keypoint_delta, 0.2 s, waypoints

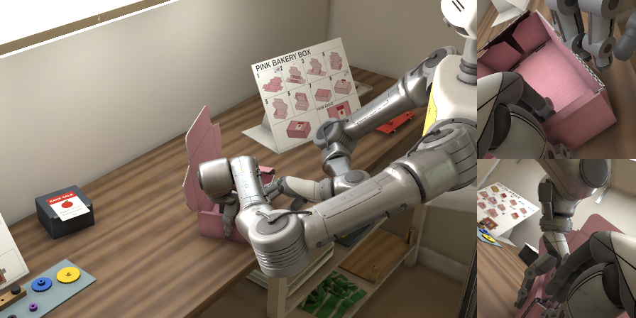R 94 965 1334, -64 77 8, -76 -64 10, 16, tips 16 34 134, 25 66 135, 6 66 135, -11 68 131. L -6 1034 1347, -3 99 -13, -23 -13 -96, 4, tips 17 -39 133, 25 -59 135, 7 -60 134, -11 -60 129. Base. Camera 1063, 1 52 86, 100 -2 0

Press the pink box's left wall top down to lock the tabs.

R488505504497497500503503499t500500499i500500500m500500500 L500501500501499504499498496t491472487i498512495m500504499r500502499 B500500500
